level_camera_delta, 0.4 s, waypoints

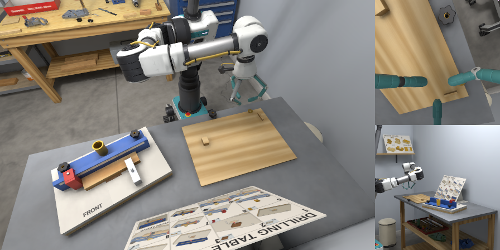R 220 549 521, 14 98 -14, 63 2 78, 38, tips 0 -25 167, 22 13 167, -23 13 167. Base. Camera 654, -2 79 61, 100 2 0

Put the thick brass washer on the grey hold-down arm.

R569567553514481517498t500500500i499500500m501500500
